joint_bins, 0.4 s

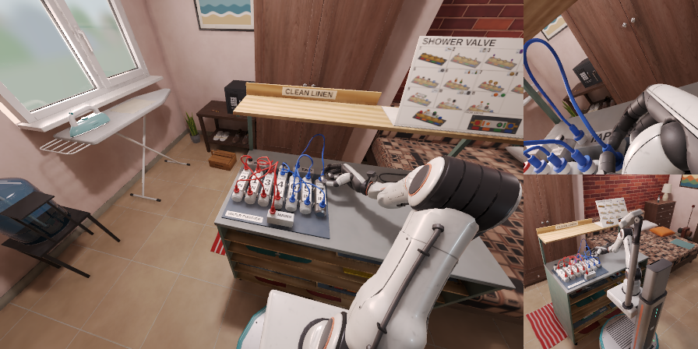R joints 22 35 106 71 75 -86, 685 40 945, 3 91 -42, 100 -2 2, 0, tips 28 52 154, 26 79 156, 9 64 89, -14 62 79, -31 59 72. Torso joints 470. Base. Head 14 43. Camera 20 175 1542, 71 17 -69, 23 -97 0

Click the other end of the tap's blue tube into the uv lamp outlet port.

128 127 129 127 128 129 1 127 128 129 128 128 128 128 128 128 128 128 128 128 128 128 128 128 128 128 128 128
